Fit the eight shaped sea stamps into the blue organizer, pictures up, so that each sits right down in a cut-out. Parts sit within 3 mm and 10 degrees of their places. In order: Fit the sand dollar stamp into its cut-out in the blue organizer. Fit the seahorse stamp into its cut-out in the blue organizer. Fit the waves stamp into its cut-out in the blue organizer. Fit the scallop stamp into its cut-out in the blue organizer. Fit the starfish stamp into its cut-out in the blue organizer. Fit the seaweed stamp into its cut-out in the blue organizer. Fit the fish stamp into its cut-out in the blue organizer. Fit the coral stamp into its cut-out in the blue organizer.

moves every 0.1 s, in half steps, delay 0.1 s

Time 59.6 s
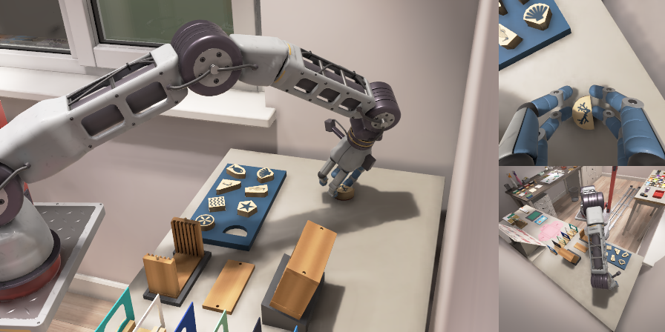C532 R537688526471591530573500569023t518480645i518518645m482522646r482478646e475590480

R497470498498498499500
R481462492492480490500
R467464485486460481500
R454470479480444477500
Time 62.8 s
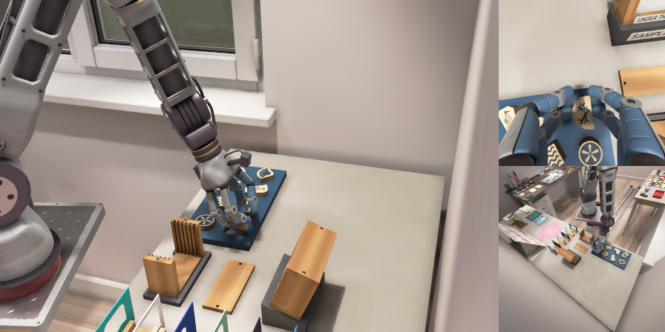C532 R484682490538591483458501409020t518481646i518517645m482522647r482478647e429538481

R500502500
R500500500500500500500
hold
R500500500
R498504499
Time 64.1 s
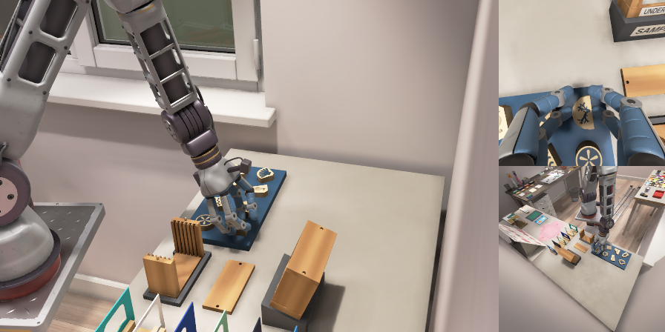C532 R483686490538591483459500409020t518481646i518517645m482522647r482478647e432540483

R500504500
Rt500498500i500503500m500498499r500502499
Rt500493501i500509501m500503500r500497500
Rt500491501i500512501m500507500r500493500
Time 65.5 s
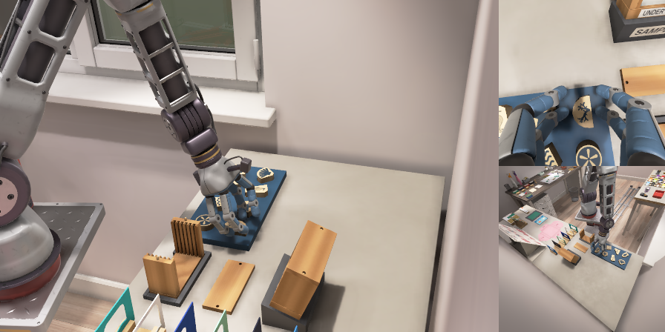C532 R483684490538591483459500409042t518471646i518529646m482529646r482471647e431539482

R487410506498500496500t500494500i500506500m500506500r500495500
R480406508496500499500t500493500i500507500m500507500r500493500
R476412510495500504500
R474422509498502506500
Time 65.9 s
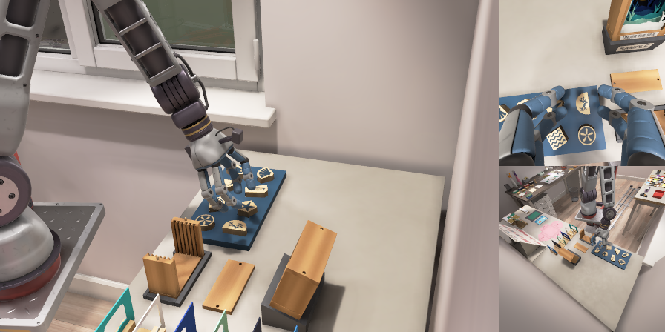C532 R481667491541589482459500409052t518466646i518534646m482534647r482467647e415530474

R477440509503502507500
R481456507
R489476505502498501500
R494488501
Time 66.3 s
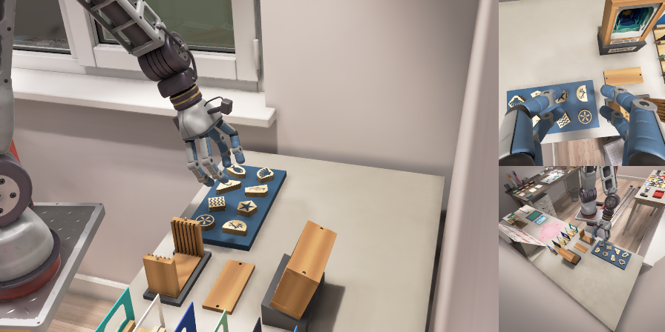C532 R476654493538591482458499409056t518464646i518536646m482536646r482464647e404524467

hold
hold
hold
hold
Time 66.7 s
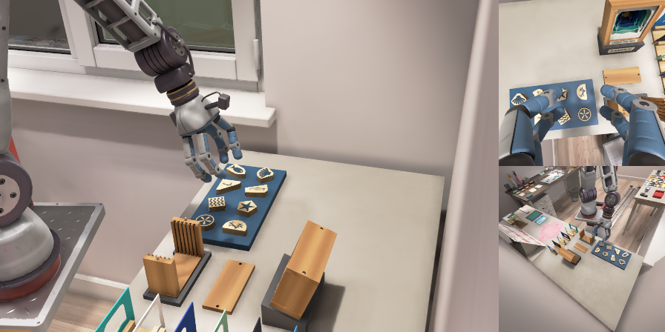C532 R475652493538591483459500409056t518464646i518536646m482536646r482464647e402524466

hold
hold
hold
hold
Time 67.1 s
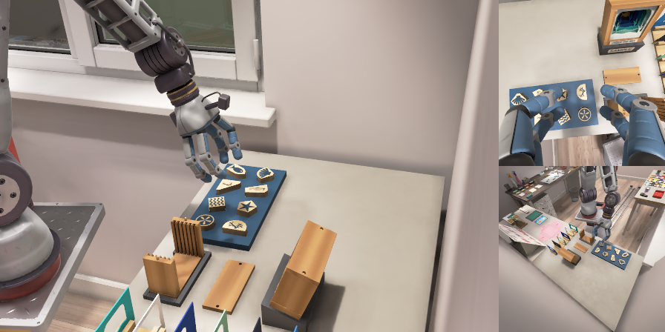C532 R475652493538591483459500409056t518464646i518536646m482536646r482464647e402524466

hold
hold
hold
hold
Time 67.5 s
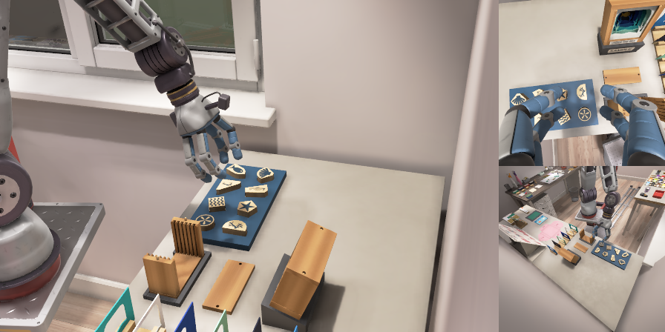C532 R475652493538591483459500409056t518464646i518536646m482536646r482464647e402524466

done
